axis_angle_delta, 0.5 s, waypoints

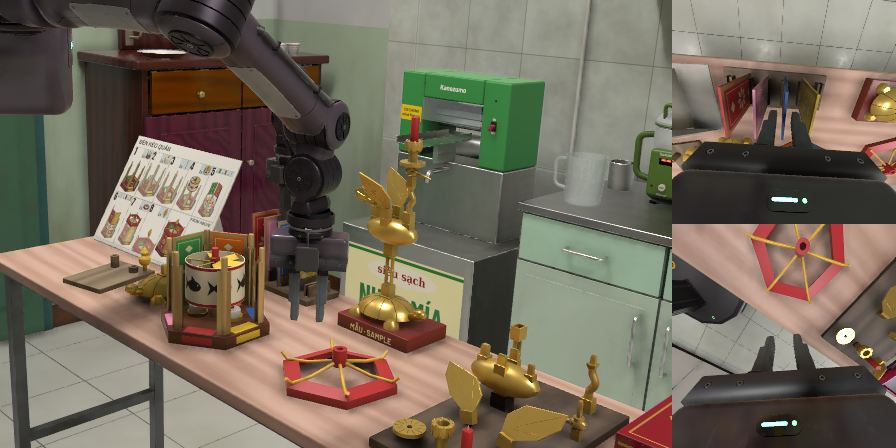R 460 -280 931, 0 0 -100, 93 -37 0, 26. L 580 285 923, 2 -4 -100, 46 -89 4, 20. Base. Camera 129 -1418 1392, 30 92 -26, 95 -30 4

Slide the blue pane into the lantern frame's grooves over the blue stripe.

right position: 0.0 0.0 0.0; rotation: -1.00 -0.03 0.00 0.1
left position: 0.2 -0.2 -5.2; rotation: -0.18 -0.04 -0.98 0.3
base: 0.0 0.0 0.0
